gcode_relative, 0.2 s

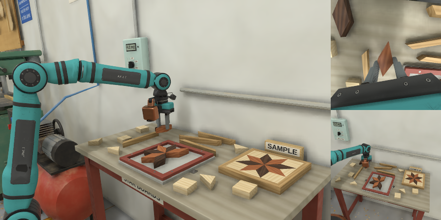R 726 95 916, 0 0 -100, 68 -73 0, 37. Camera 397 -1138 1291, 26 94 -22, 96 -28 -7

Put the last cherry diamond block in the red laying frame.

G91 G1 X-7.3 Y-36.1 Z10.9 A0.0 B0.0 C7.9 S27.2
